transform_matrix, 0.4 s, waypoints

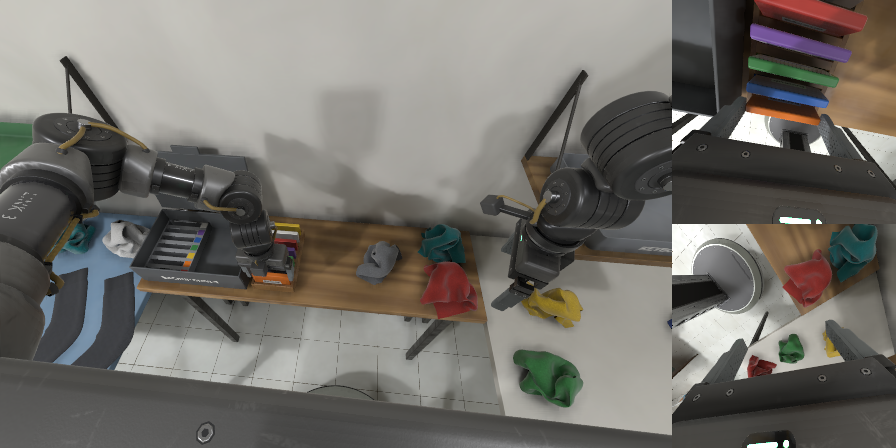R 380 -270 302, 0 0 -100, 94 -34 0, 110. L 442 213 78, 0 0 -100, 0 -100 0, 100. Base. Head 6 54. Camera 123 7 778, 58 6 -81, 10 -99 0
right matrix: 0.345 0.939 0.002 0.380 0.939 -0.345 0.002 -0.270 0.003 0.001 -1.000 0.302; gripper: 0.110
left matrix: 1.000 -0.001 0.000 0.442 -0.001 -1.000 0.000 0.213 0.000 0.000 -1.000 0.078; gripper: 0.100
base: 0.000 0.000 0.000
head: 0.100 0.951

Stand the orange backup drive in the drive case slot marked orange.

left matrix: 1.000 -0.001 0.000 0.442 -0.001 -1.000 0.001 0.213 0.000 -0.001 -1.000 0.084; gripper: 0.088
